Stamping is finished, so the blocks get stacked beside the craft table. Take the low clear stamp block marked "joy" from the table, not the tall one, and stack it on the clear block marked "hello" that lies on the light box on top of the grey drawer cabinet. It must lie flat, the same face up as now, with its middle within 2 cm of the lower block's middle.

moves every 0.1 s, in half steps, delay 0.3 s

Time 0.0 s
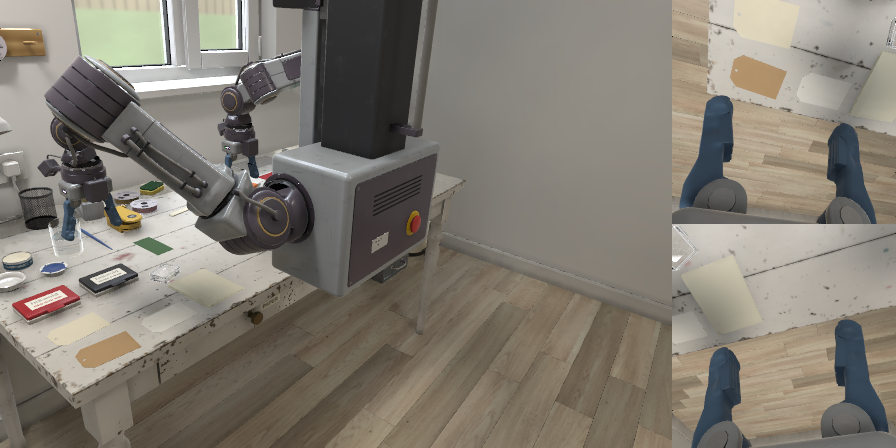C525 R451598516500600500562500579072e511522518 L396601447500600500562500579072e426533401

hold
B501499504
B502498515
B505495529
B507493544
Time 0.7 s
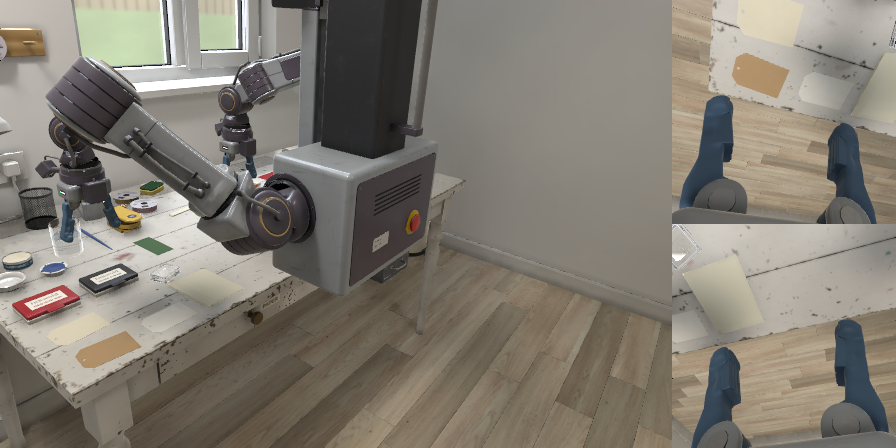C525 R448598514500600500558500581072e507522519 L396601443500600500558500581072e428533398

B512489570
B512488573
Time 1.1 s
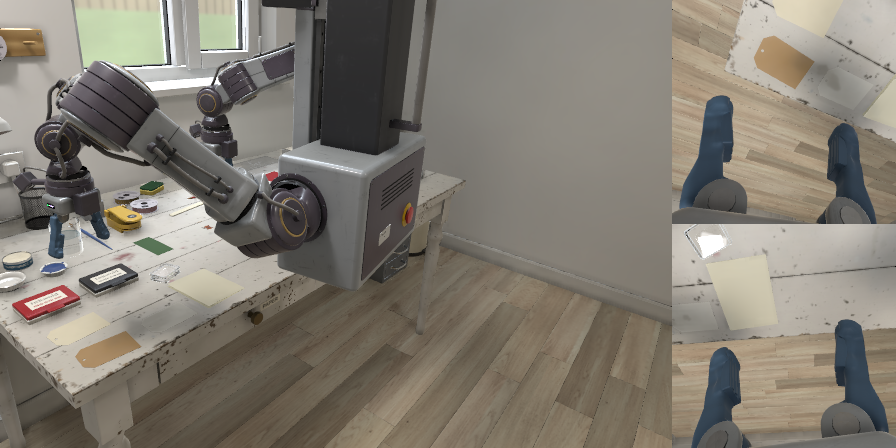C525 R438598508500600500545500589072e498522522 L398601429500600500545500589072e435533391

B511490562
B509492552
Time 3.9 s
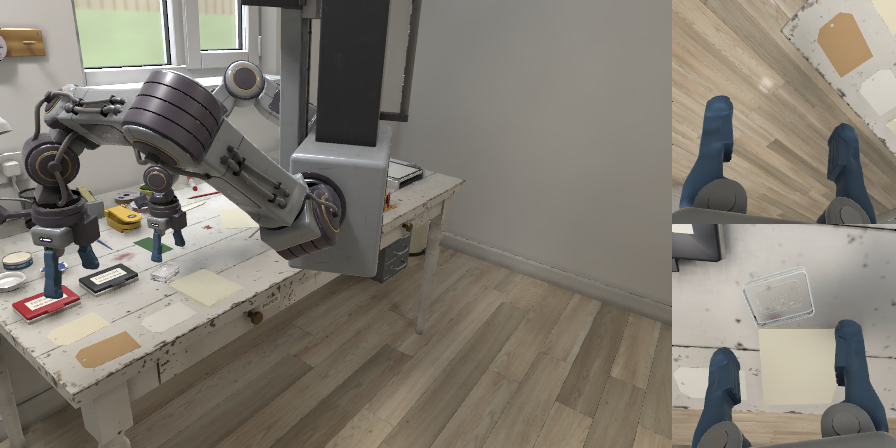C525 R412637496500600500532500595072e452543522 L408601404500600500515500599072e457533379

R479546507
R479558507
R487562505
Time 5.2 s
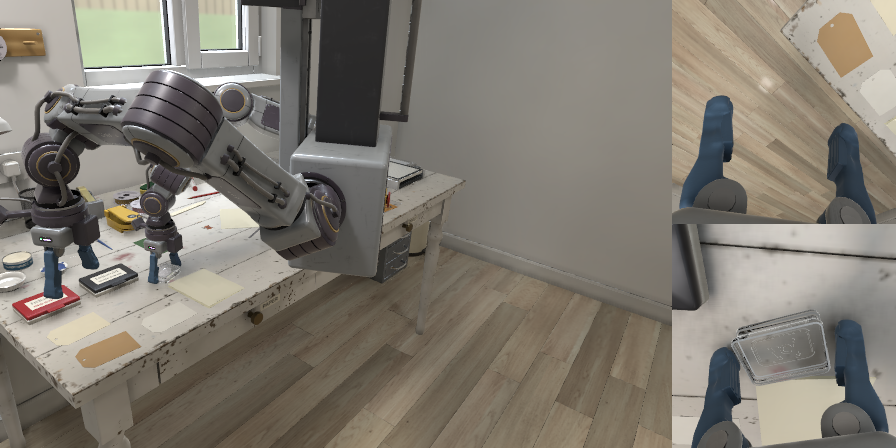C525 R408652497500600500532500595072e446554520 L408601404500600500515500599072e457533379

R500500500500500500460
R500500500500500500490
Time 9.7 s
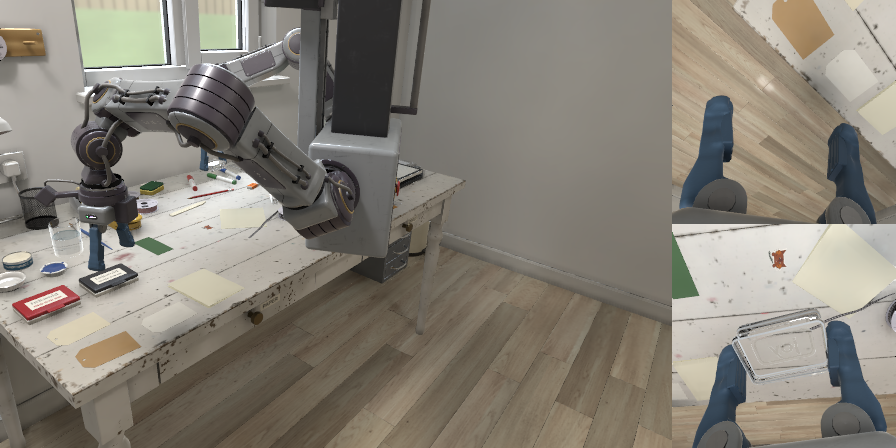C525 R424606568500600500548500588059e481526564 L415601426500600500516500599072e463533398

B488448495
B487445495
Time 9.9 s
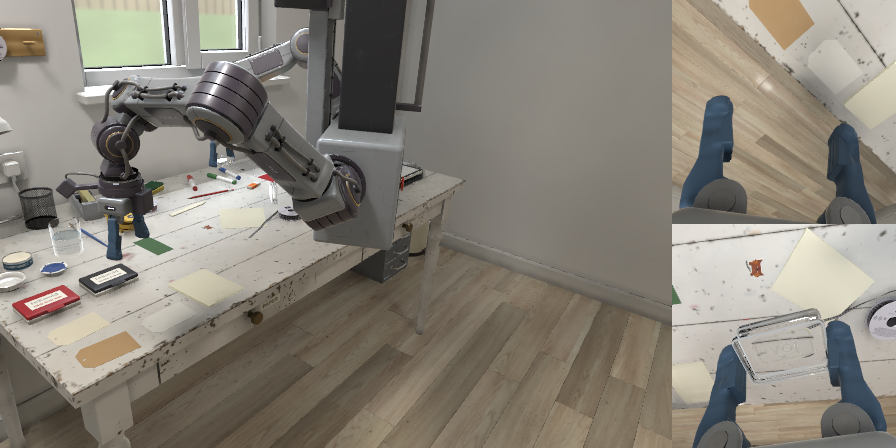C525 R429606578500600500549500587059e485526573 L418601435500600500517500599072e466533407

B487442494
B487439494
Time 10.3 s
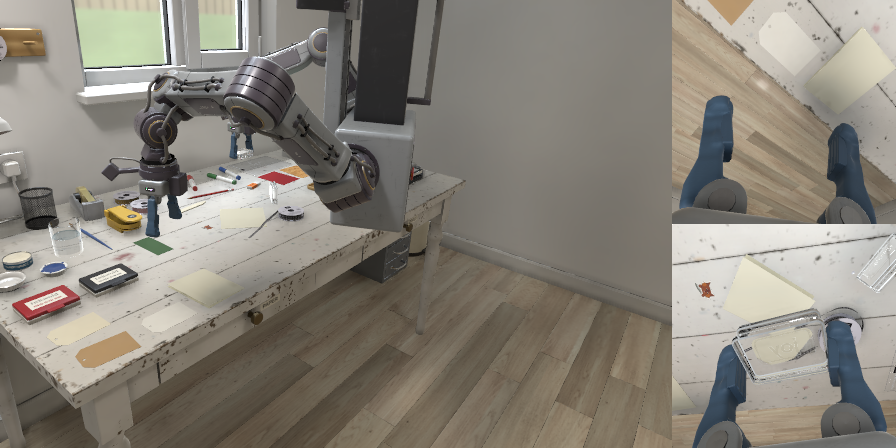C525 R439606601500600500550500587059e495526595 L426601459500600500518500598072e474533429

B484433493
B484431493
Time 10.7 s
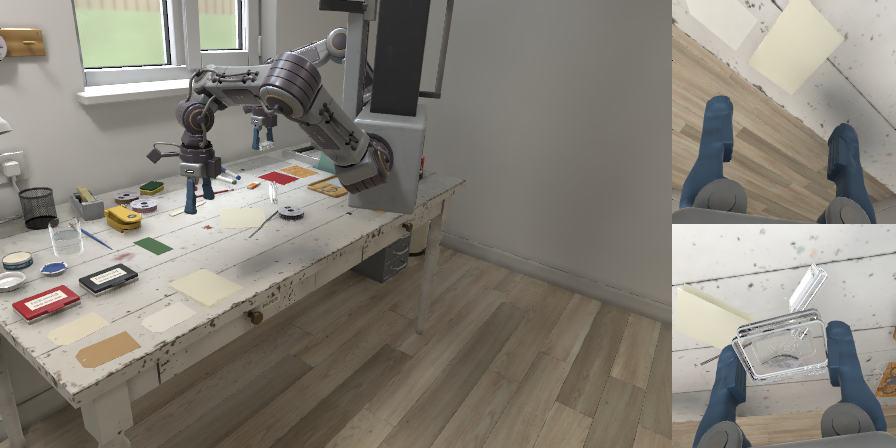C525 R452606629500600500551500586059e508526621 L436601487500600500520500598072e483533456

B484427493
B483427493
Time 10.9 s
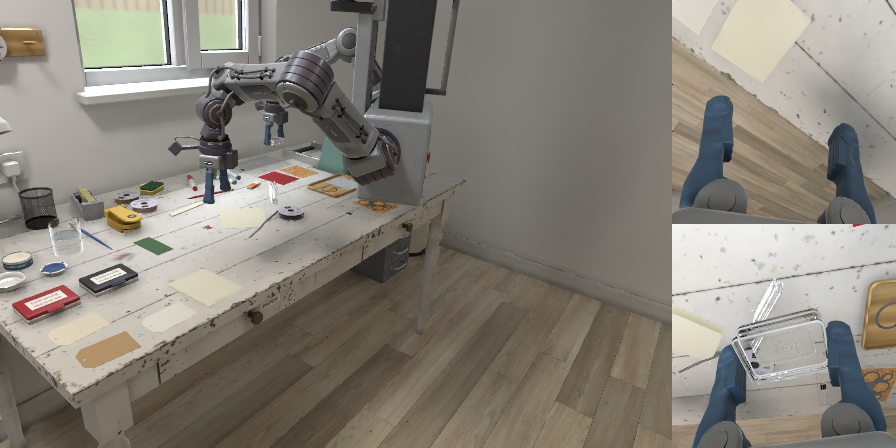C525 R461606648500600500553500585059e518526643 L444601506500600500521500598072e491533478

B483426493
B483426493
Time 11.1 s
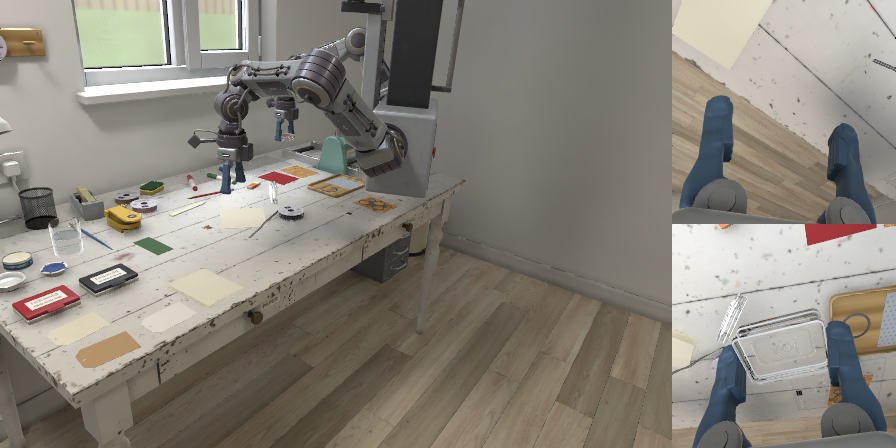C525 R467606660500600500553500585059e522526650 L448601518500600500522500597072e494533486

B483426493
B483426493
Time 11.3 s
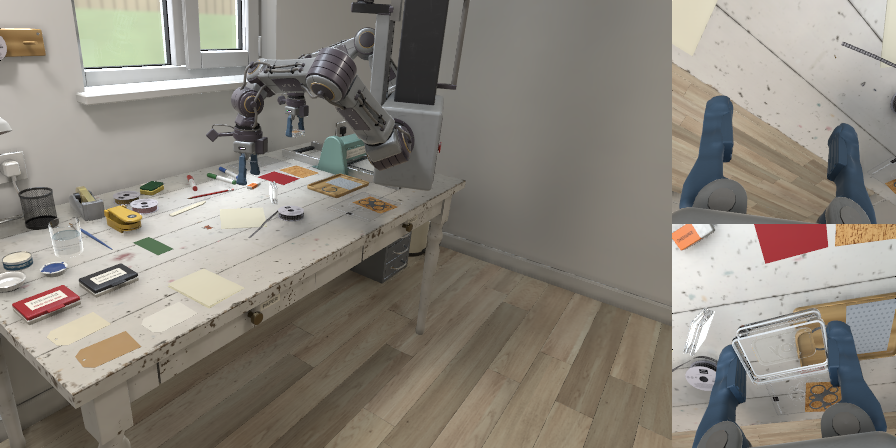C525 R477606679500600500554500584059e534526673 L456601538500600500524500597072e504532509

B483427493
B484428493
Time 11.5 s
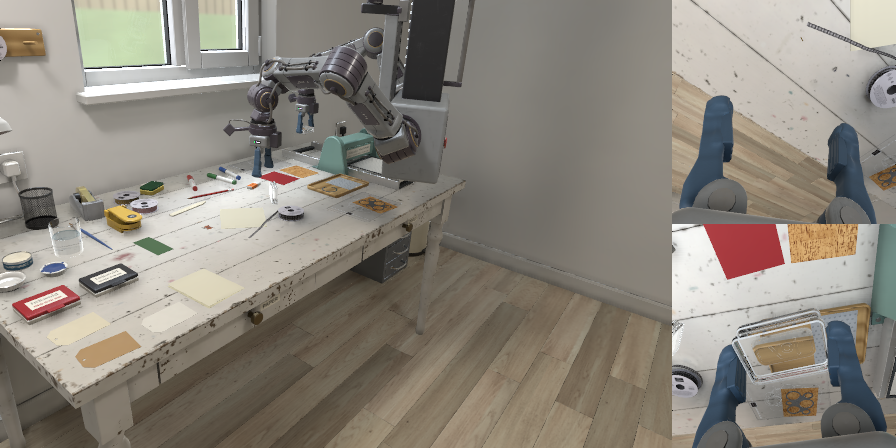C525 R485606695500600500555500583059e542526688 L463601554500600500525500597072e510533525

B484429493
B484430493
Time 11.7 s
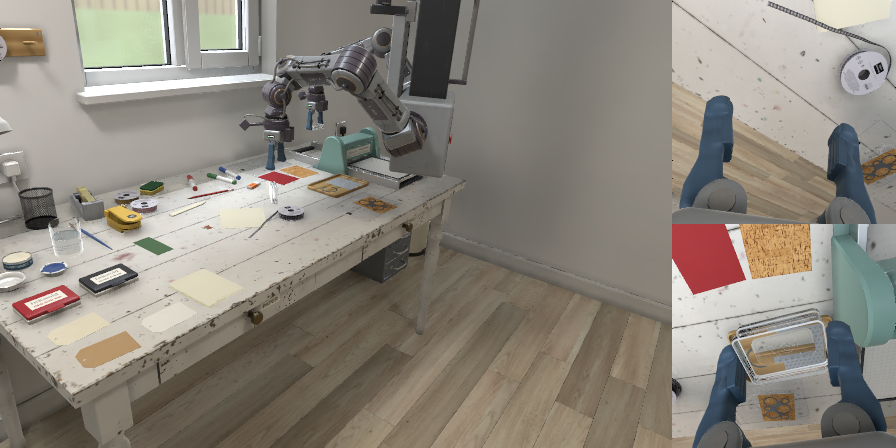C525 R491606707500600500556500583059e546526696 L468601566500600500525500597072e513532532

B484431493
B485433493
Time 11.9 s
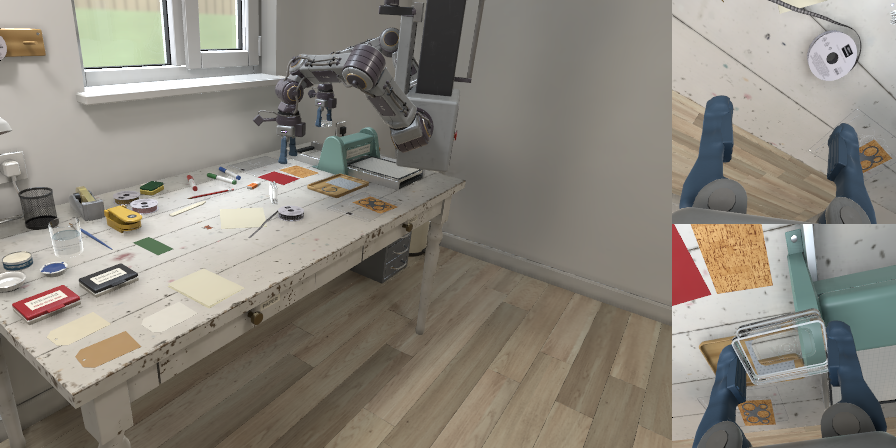C525 R500606722500600500557500582059e555526710 L475601581500600500526500596072e520532547

B485435494
B486437494
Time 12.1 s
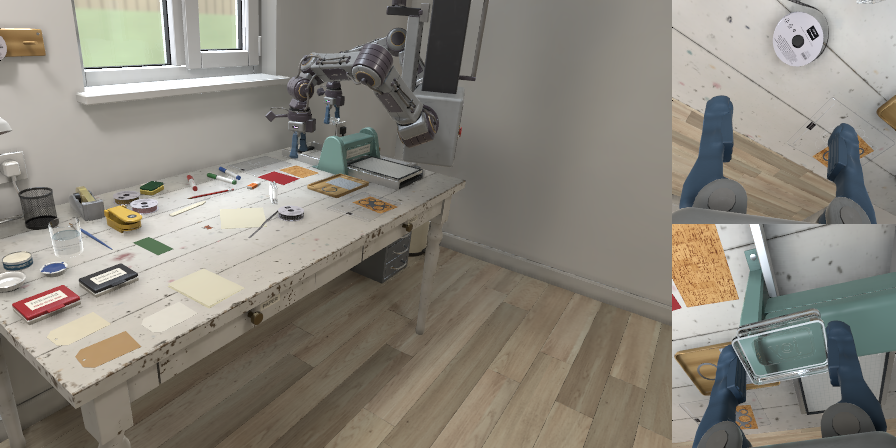C525 R510606740500600500558500581059e567526731 L484601600500600500528500596072e529532569

B486440494
B487443494
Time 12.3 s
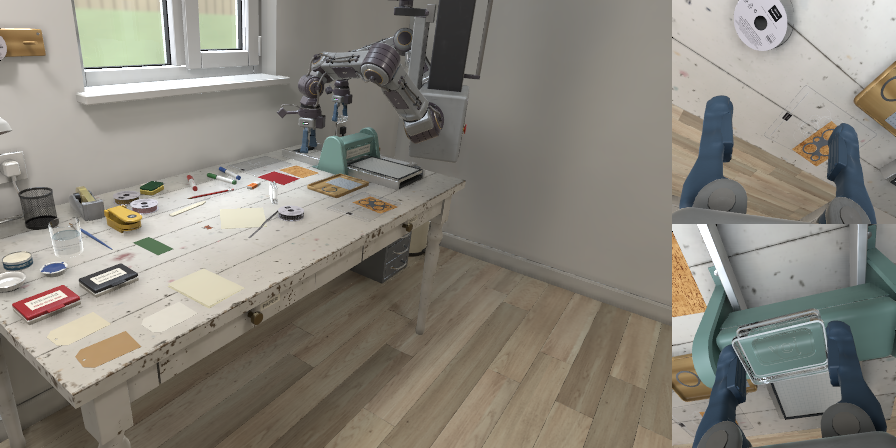C525 R518606754500600500559500581059e575526745 L490601614500600500529500596072e536532582

B488445495
B488448495
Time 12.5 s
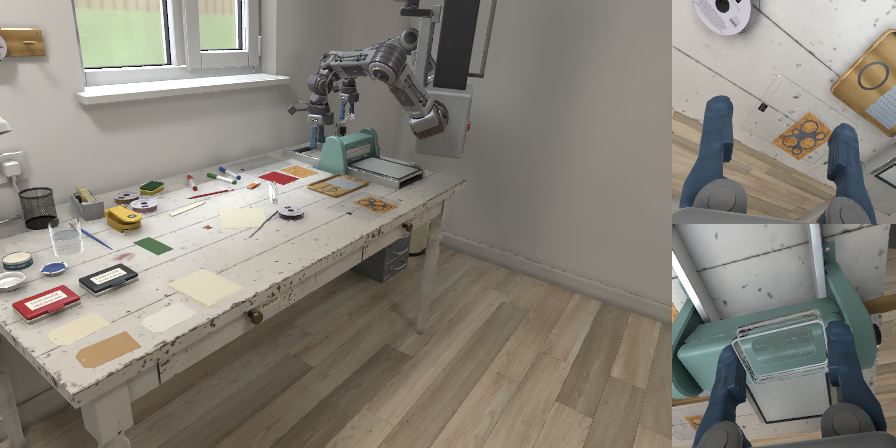C525 R523606763500600500559500581059e579526751 L495601624500600500529500596072e539532589

B489451495
B490455496
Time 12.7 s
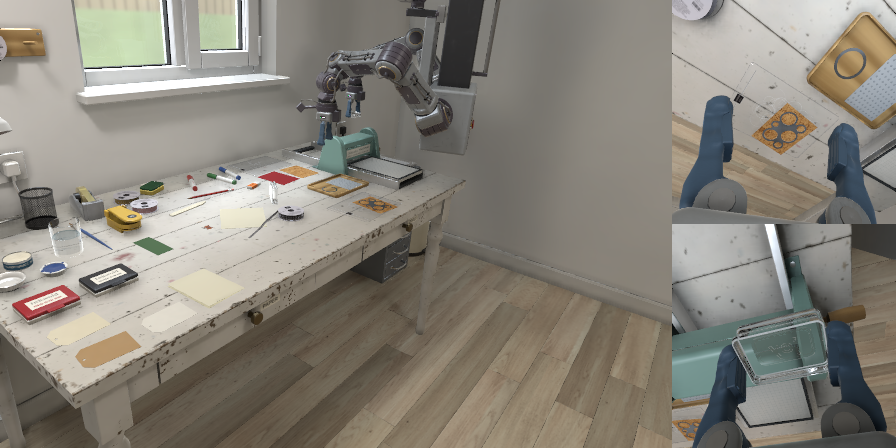C525 R531606775500600500560500580059e586526762 L501601635500600500530500595072e544532600

B491459496
B491462496
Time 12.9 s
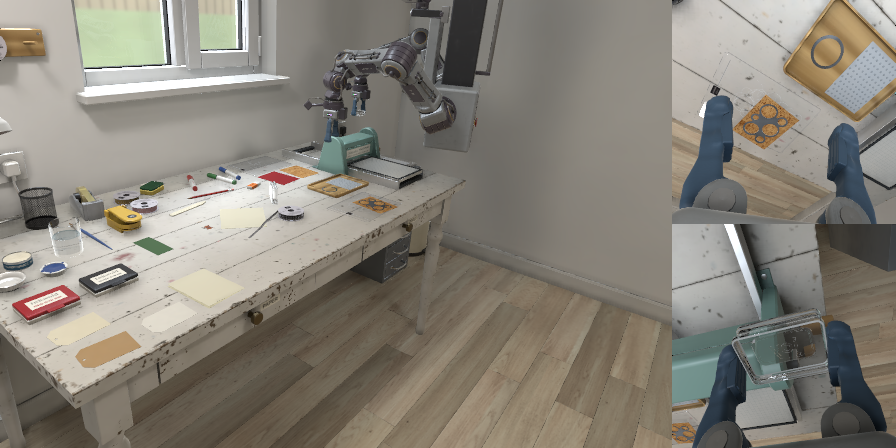C525 R537606786500600500561500580059e592526773 L506601646500600500531500595072e550532611

B492466497
B493470497
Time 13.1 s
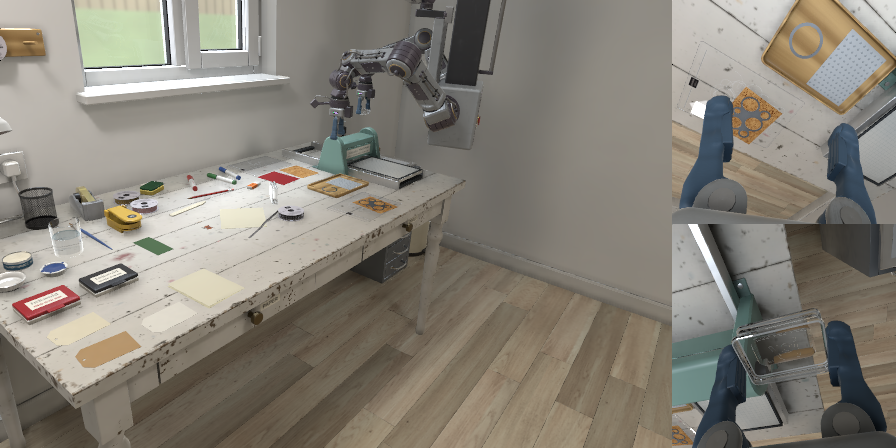C525 R542606795500600500561500579059e598526782 L511601655500600500531500595072e554533620

B494474497
B495477498
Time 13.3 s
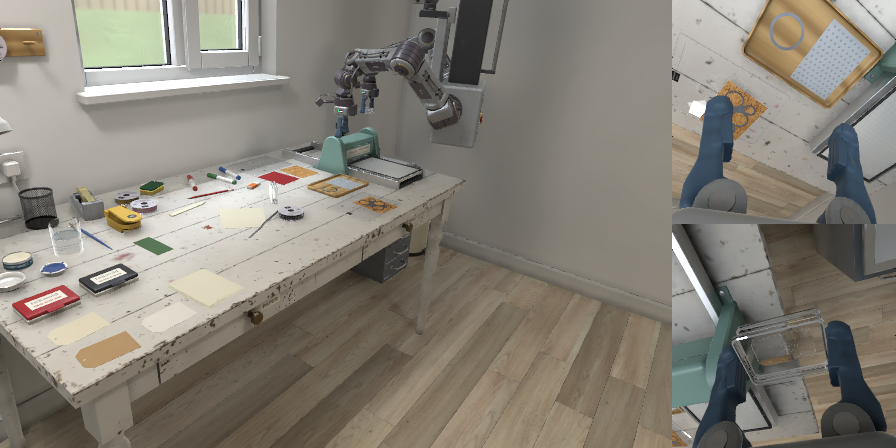C525 R547606802500600500562500579059e603526789 L515601663500600500532500595072e558532628

B496481499
B497486499
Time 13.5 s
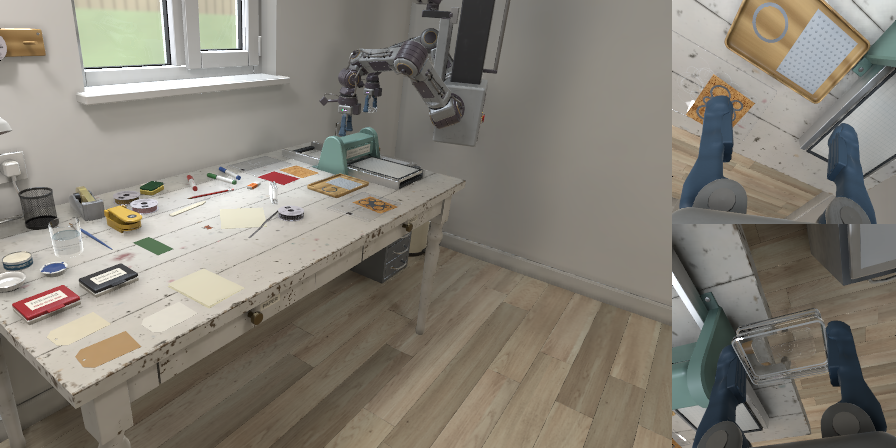C525 R552606809500600500562500578059e608526797 L519601670500600500532500595072e563532637

B498491499
B499495499
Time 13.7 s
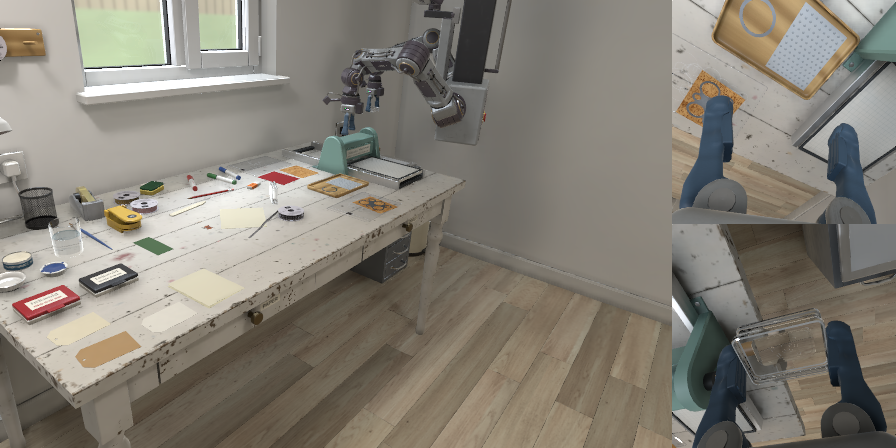C525 R554606812500600500562500578059e610526800 L520601673500600500533500595072e564532639

hold
hold
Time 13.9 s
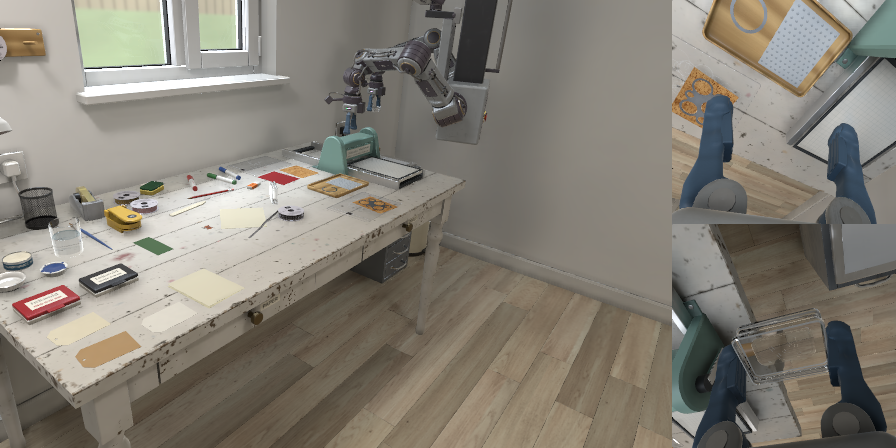C525 R555606815500600500562500578059e612526802 L522601676500600500533500595072e566533642

hold
R507506519
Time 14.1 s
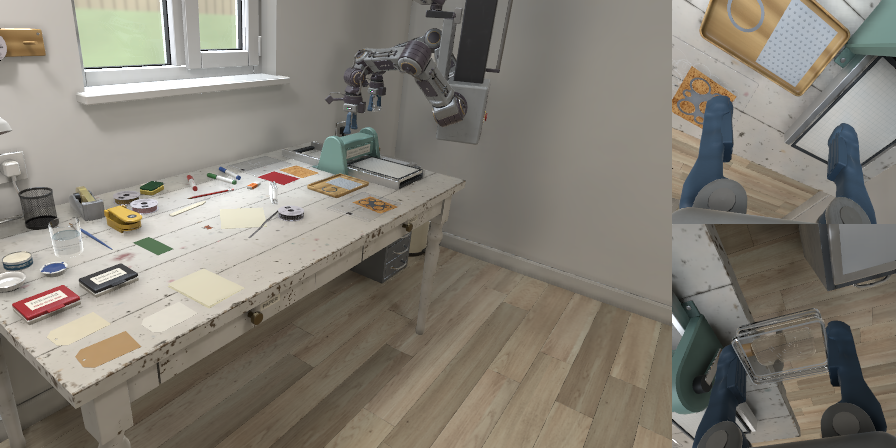C525 R556606816500600500562500578059e612526804 L522601677500600500533500594072e566533643

R514514540
R523522564
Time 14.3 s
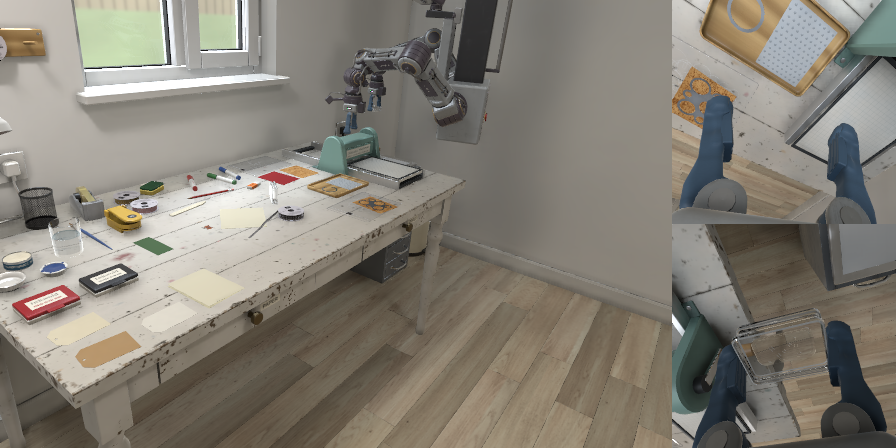C525 R556606815500600500562500578059e612526804 L522601677500600500533500594072e566533643

R529528581
R533534599
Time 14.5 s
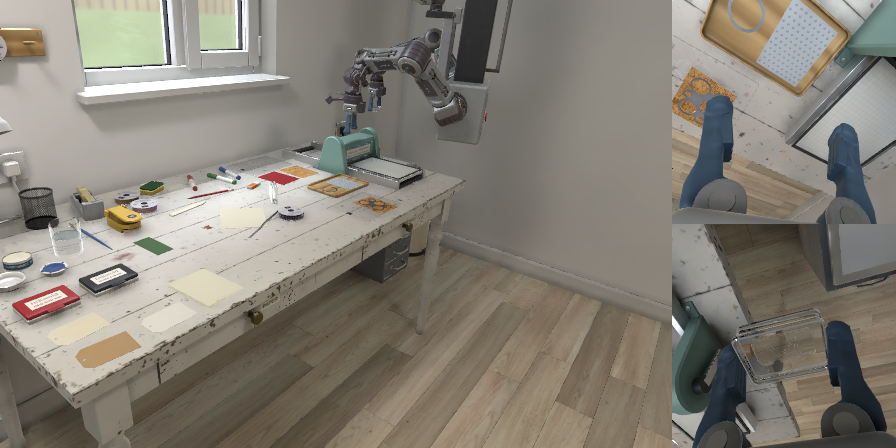C525 R557607818500600500562500578059e613526804 L522601677500600500533500594072e566533643

R537540608
R540548611
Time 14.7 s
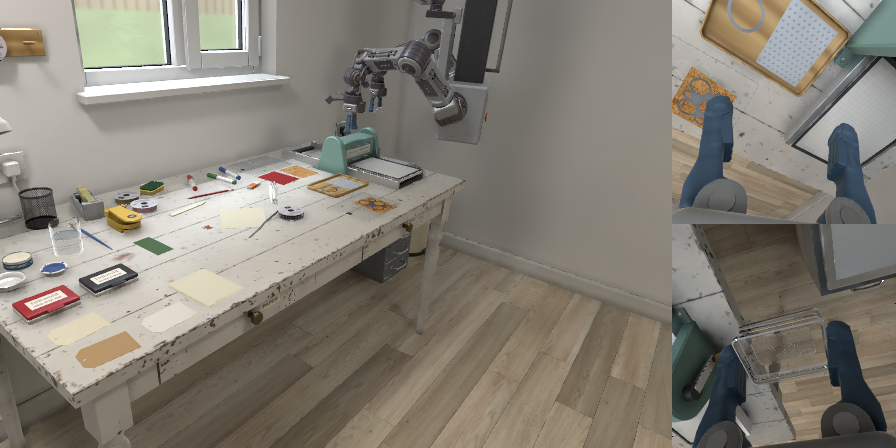C525 R558608822500600500562500578059e613527806 L522601677500600500533500594072e566533643

R540554611
R539562609
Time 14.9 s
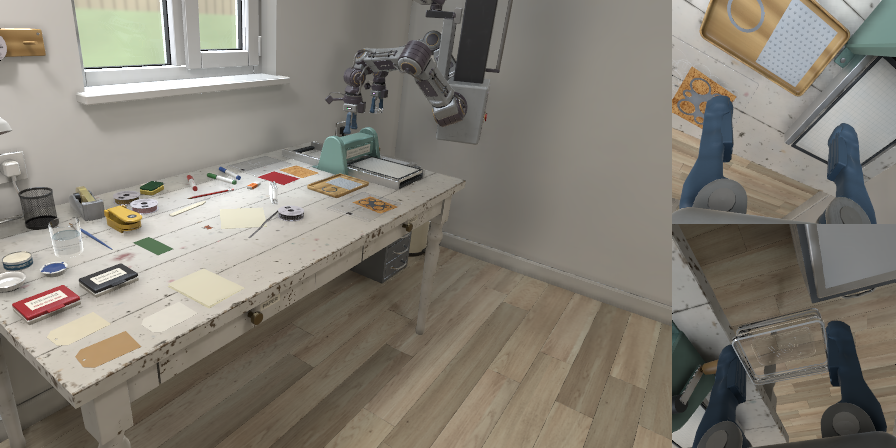C525 R561611830500600499562501578059e613528809 L522601677500600500533500594072e566533643

R538570605
R535580598
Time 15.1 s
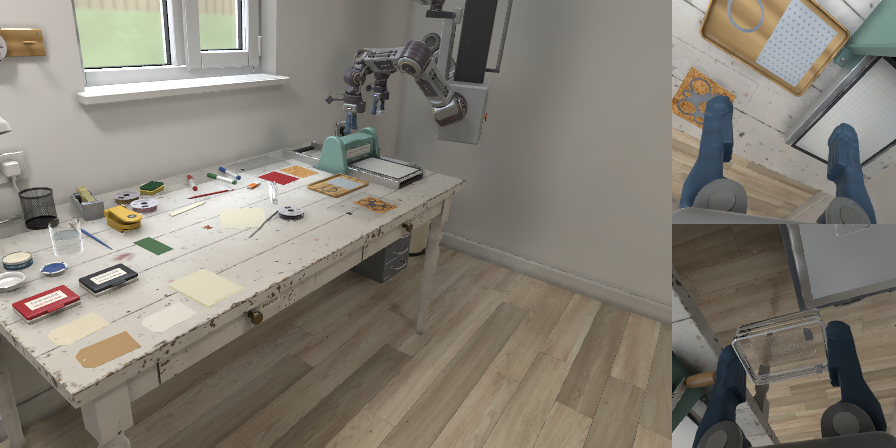C525 R564615839500600499562501578059e614531812 L522601677500600500533500594072e566533643

R533590590
R529598581
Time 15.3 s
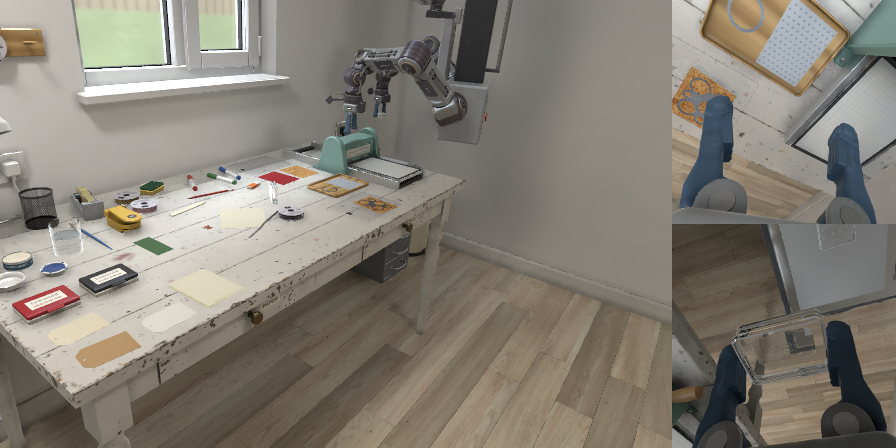C525 R567620847500600499562501578059e613534816 L522601677500600500533500594072e566533643

R526600572
R522596562
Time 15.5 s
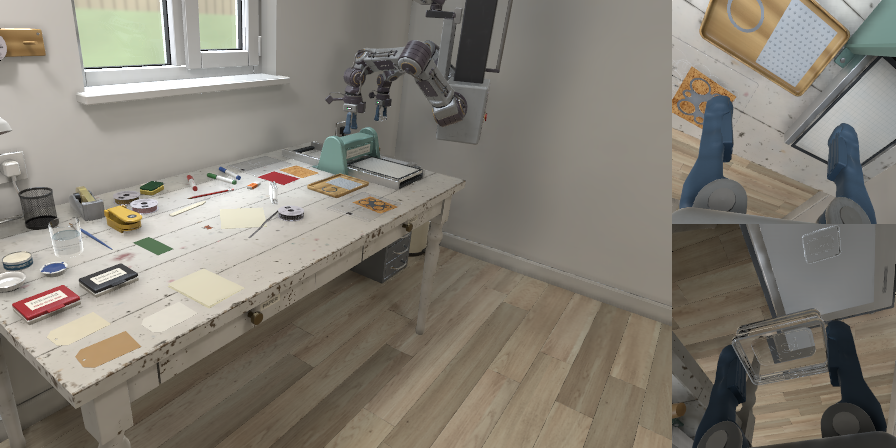C525 R569626855500600499562501578059e612539820 L522601677500600500533500594072e566533643

R519588553
R515576541
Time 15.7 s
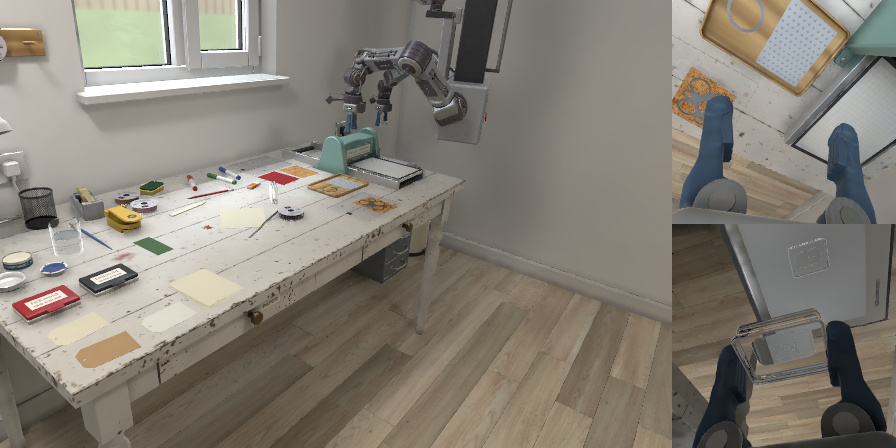C525 R572636863500600499562500578059e610548825 L522601677500600500533500594072e566533643

R512564532
R507542521
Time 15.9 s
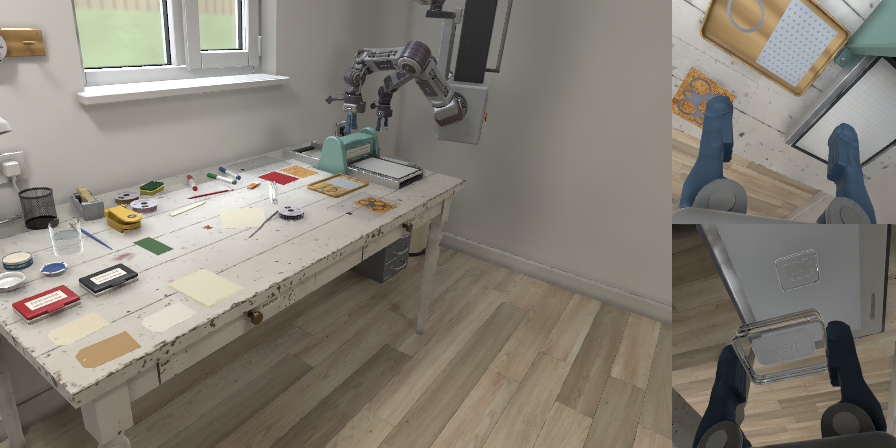C525 R573642866500600499562500578059e610551826 L522601677500600500533500594072e566533643

hold
hold
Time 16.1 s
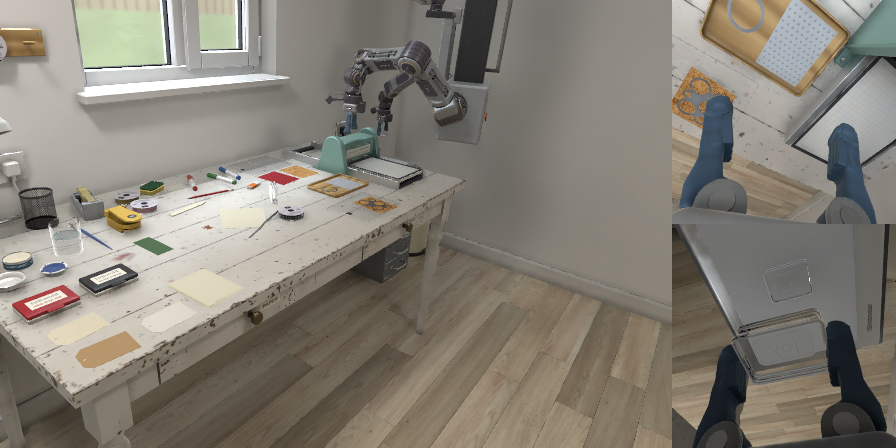C525 R575648869500600499562500578059e609557828 L522601677500600500533500594072e566533643

R499502503500498500500
hold
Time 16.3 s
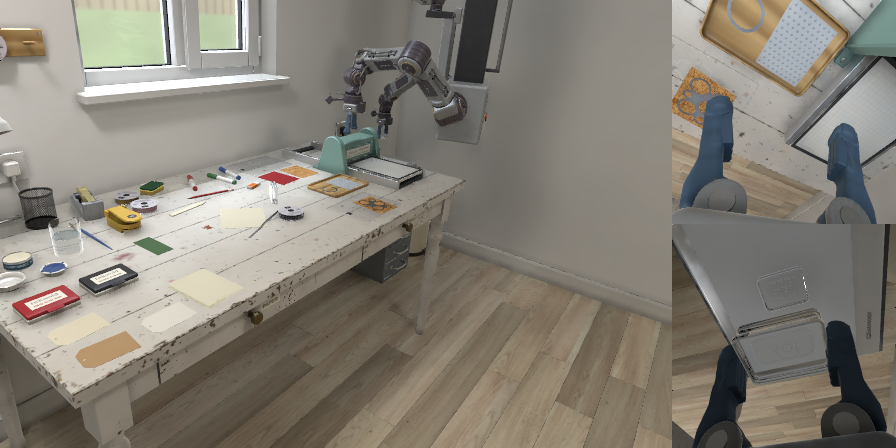C525 R575651871500600500562500578059e609562830 L522601677500600500533500594072e566533643

hold
hold
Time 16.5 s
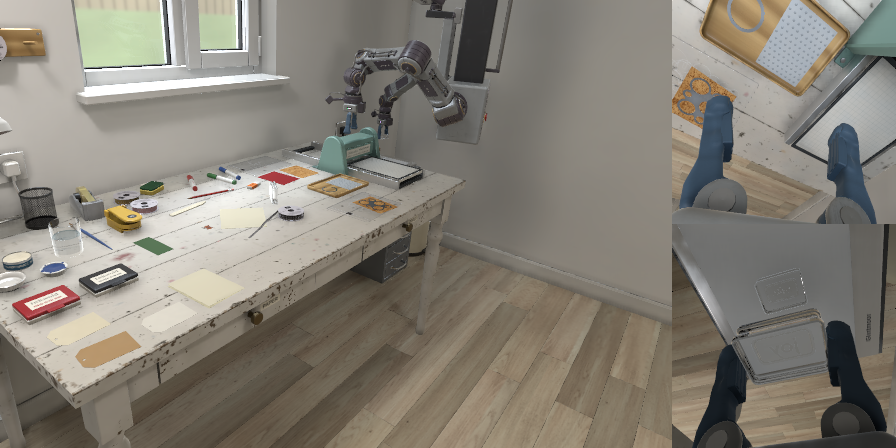C525 R575652872500600500562500578059e609562830 L522601677500600500533500594072e566533643

R499518498
R499540498
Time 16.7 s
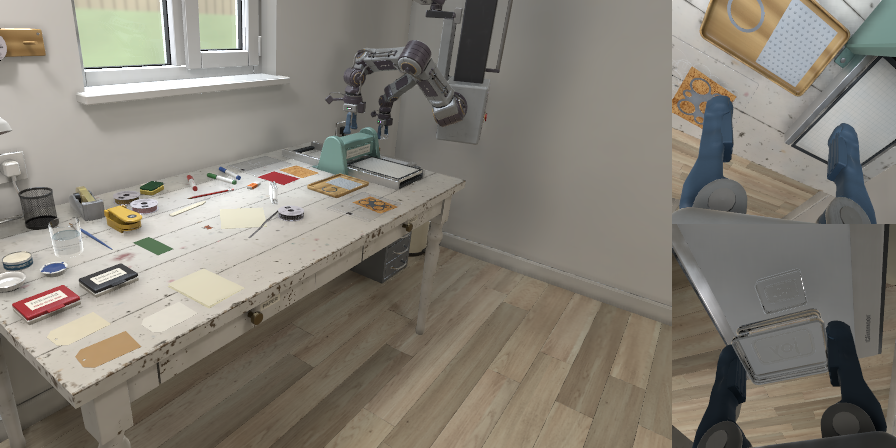C525 R575652872500600500562500579059e609562830 L522601677500600500533500594072e566533643

R497568497
R497584497
R497590499
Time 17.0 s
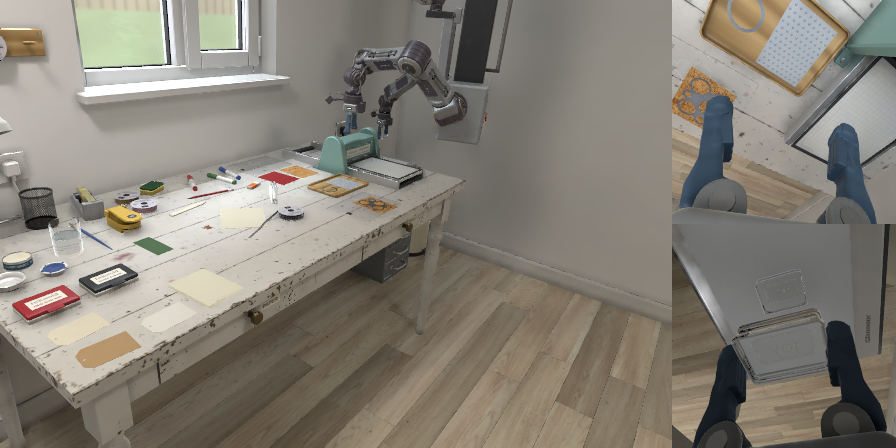C525 R575653872500600500562500579059e608564830 L522601677500600500533500594072e566533643

R497588499
R499576498
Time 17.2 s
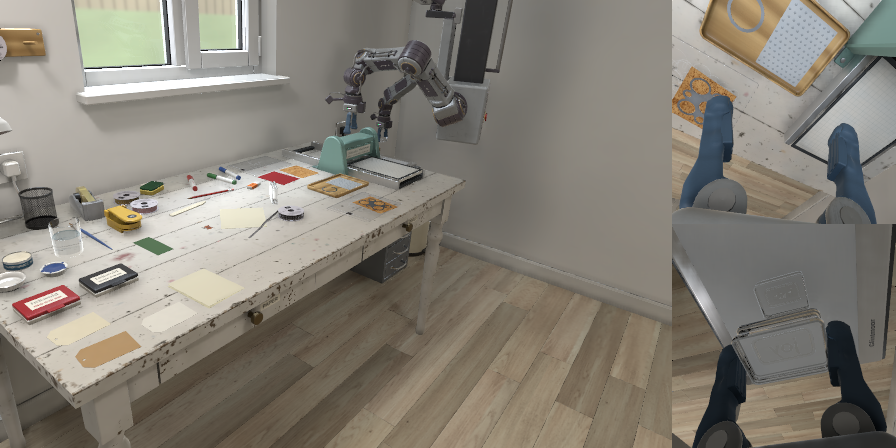C525 R575657871500600500562500579059e607566830 L522601677500600500533500594072e566533643

R500562500
R500546500503498501500
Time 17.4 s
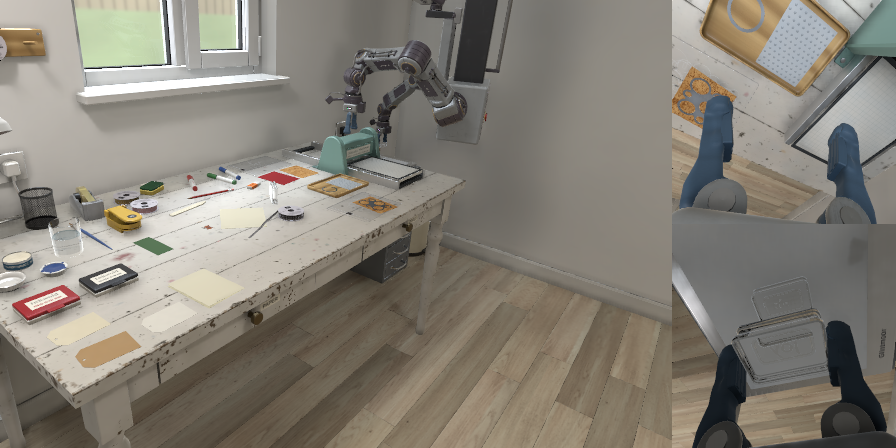C525 R575664871501600499562500579059e606572830 L522601677500600500533500594072e566532643

R500530500
R500516500
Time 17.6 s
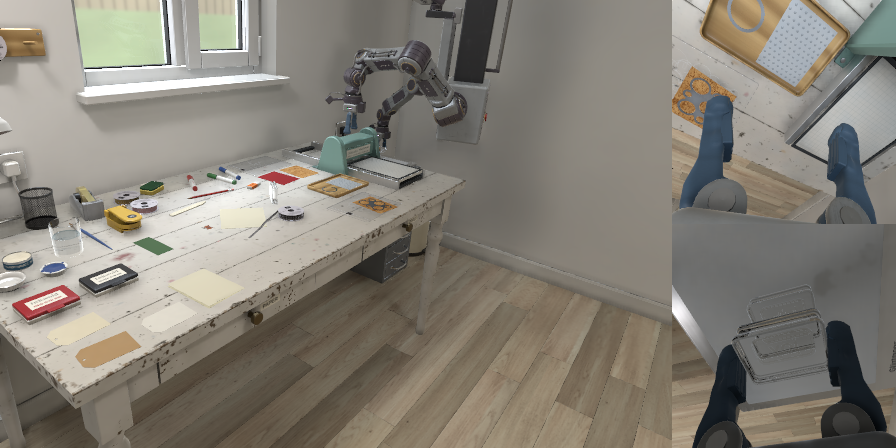C525 R575671871501600499562500579059e606579830 L522601677500600500533500594072e566532643

hold
hold
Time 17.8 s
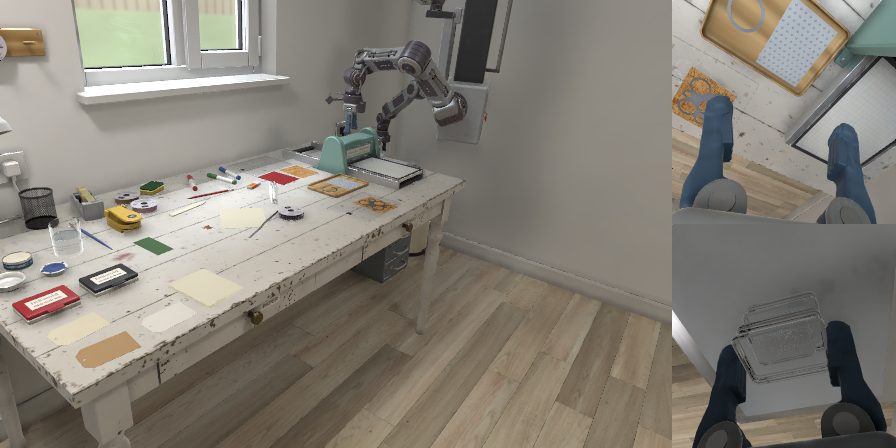C525 R575676871500600500561500579059e605584829 L522601677500600500533500594072e566532643

hold
R500504500500500500513
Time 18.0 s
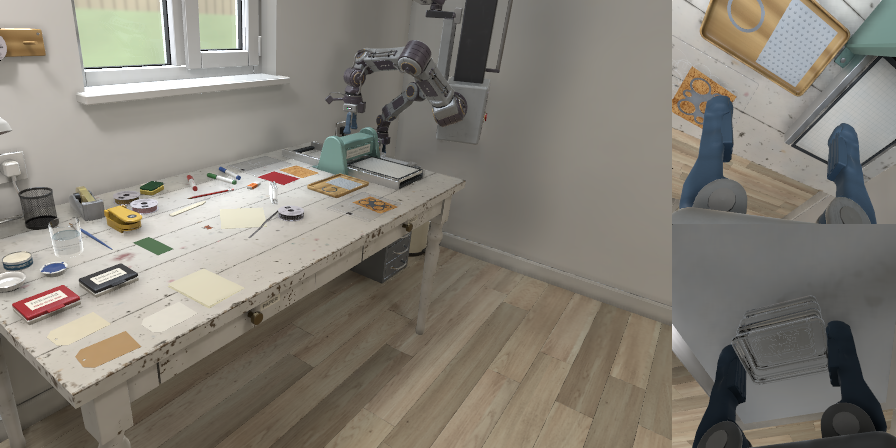C525 R575676871500600500561500579059e605584829 L522601677500600500533500594072e566532643

hold
hold
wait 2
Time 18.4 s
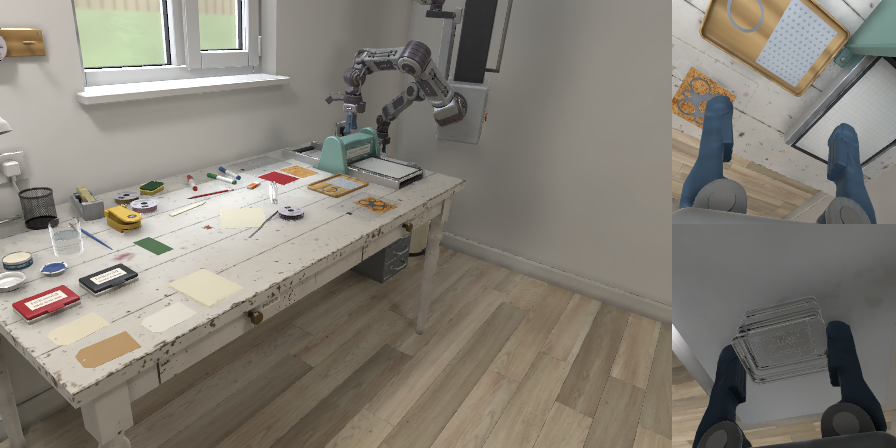C525 R575677871500600500561500579059e605584829 L522601677500600500533500594072e566533643

hold
R500498500
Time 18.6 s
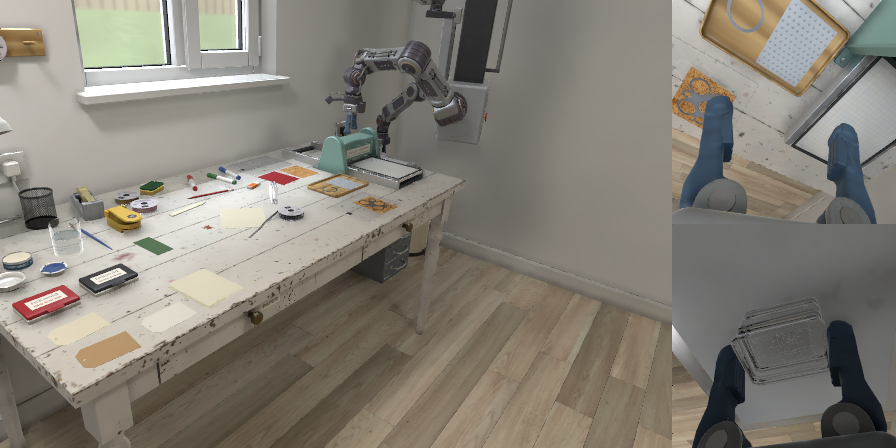C525 R575677871500600500561500579069e605585829 L522601677500600500533500594072e566533643

R500488500
R500474500
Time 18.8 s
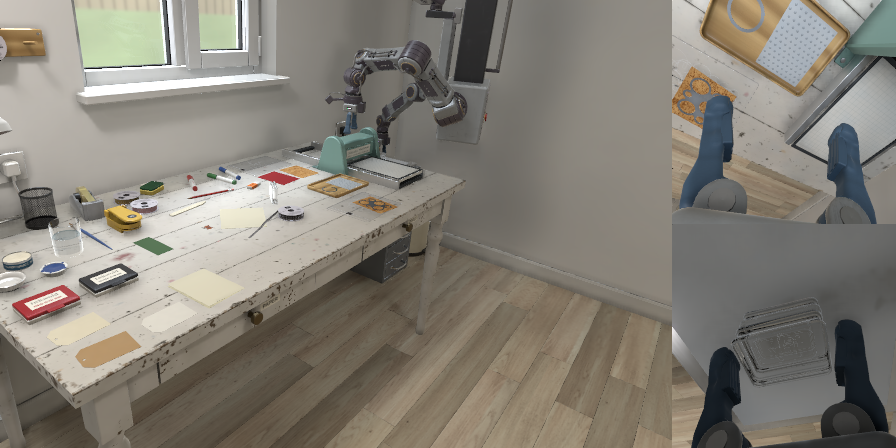C525 R575677871500600500561500579072e605585829 L522601677500600500533500594072e566533643

R500452500
R502436499
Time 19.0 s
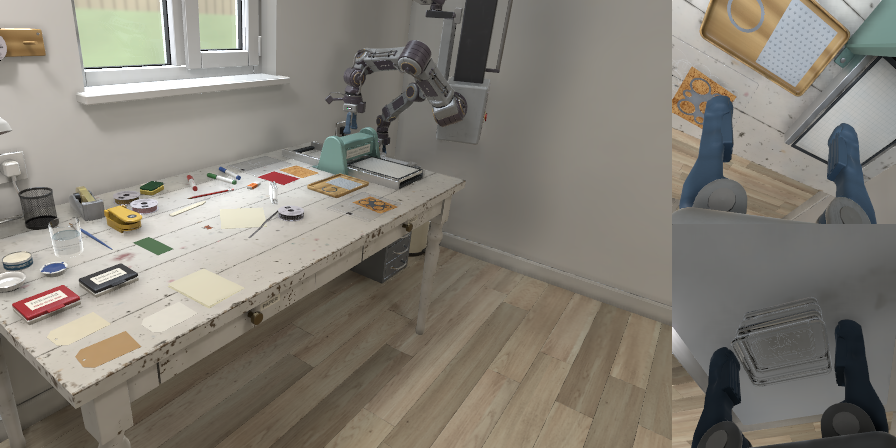C525 R575677871500600500561500579072e605585829 L522601677500600500533500594072e566533643

R507418495
R512406491
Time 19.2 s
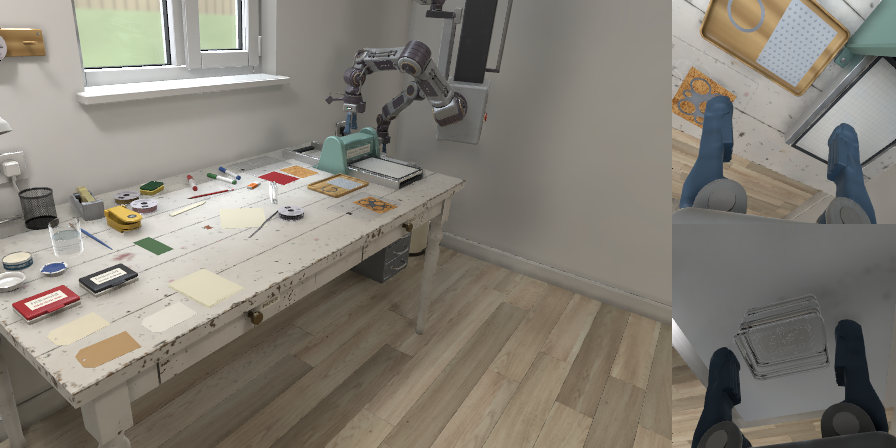C525 R575675871500600500561500579072e605583829 L522601677500600500533500594072e566533643

R519404487
R522412484
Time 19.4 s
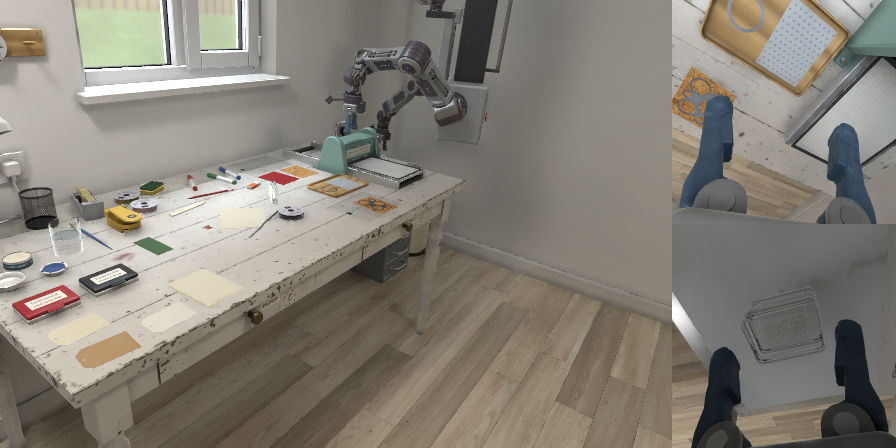C525 R575668871500600500561500579072e606575830 L522601677500600500533500594072e566533643

R524426483
R520440484
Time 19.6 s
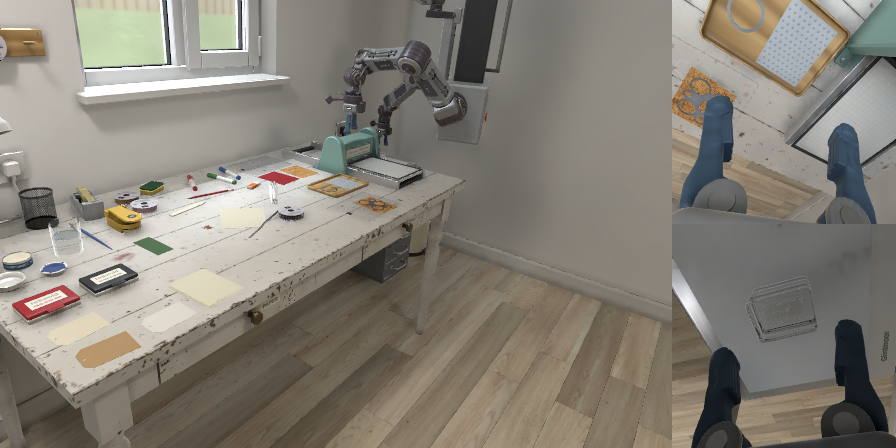C525 R576660870499600501561500579072e608566830 L522601677500600500533500594072e566533643

R515460488
hold
